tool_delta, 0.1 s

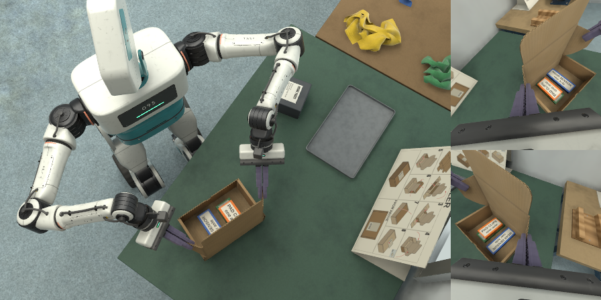R -126 1356 177, 59 76 -28, -37 -5 -93, 3. L 98 1355 331, 4 76 -65, -100 5 -1, 3. Base. Camera 2346, -1 94 33, 100 1 0

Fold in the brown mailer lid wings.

R492480502479498526501 L492519502521499473501
